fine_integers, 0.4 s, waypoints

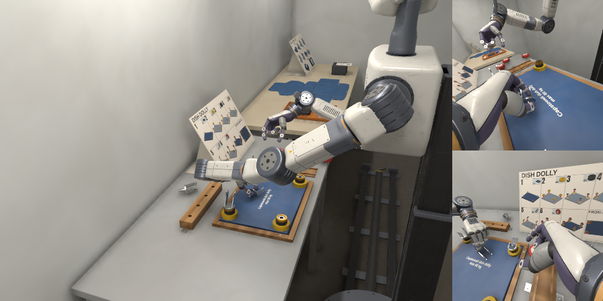R 488 -228 166, 0 70 -72, 100 0 0, 29, tips 15 16 125, 15 77 125, 6 44 74, -10 40 66, -22 39 60. L 492 23 59, -51 -15 -85, 25 91 -31, 7, tips 15 -31 125, 16 -63 125, 6 -44 74, -10 -40 66, -21 -39 59. Base. Camera 88 1218 847, 35 -83 -44, -93 -37 -4
48813,-22846,16563,-17722,-17632,-7180,2943,1471,1619,12457,1548,7749,12538,645,4376,7396,-1002,4030,6587,-2162,3875,5991,49174,2264,5878,-4536,-25811,3349,689,1511,-3132,12466,1574,-6256,12515,624,-4386,7355,-985,-4027,6575,-2149,-3949,5942,0,0,0

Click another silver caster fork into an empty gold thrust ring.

47591,-12021,13809,-19304,-16335,-7819,2983,1485,1569,12457,1545,7753,12535,646,4385,7397,-1006,4039,6525,-2139,3867,5987,53491,3642,13557,-342,-26173,3952,715,1525,-3126,12416,1556,-6284,12499,617,-4403,7328,-992,-4026,6569,-2128,-3950,5956,0,0,0
